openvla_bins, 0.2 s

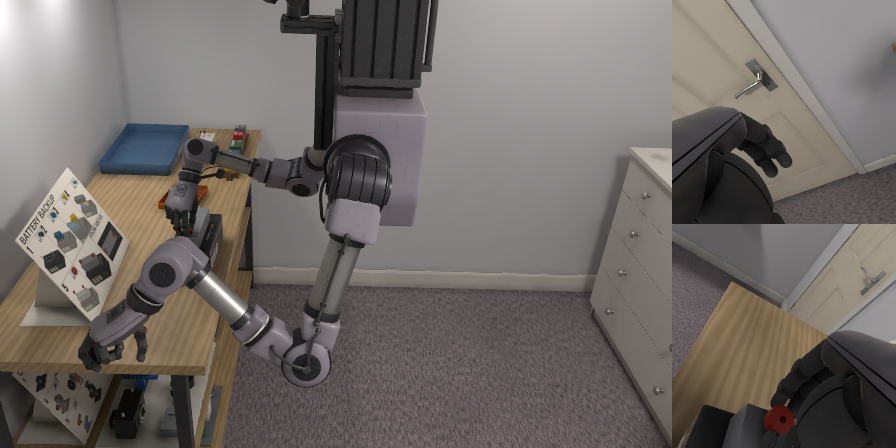R -425 17 1850, -4 87 50, -27 47 -84, 18, tips 15 30 124, 22 63 125, 5 63 125, -11 40 65, -27 38 59. L -400 248 1183, -3 87 49, 96 -11 25, 60, tips 15 -9 124, 24 -84 125, 5 -84 125, -11 -40 66, -27 -37 59. Base. Camera 1099, 4 -87 -50

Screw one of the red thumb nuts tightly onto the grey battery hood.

128 128 128 125 194 165 5 129 134 125 128 125 127 128 125 127 128 128 127 128 128 127 128 128 128 128 128 128 160 128 128 128 128 128 128 128 128 128 128 128 128 128 128 128 128 128 128
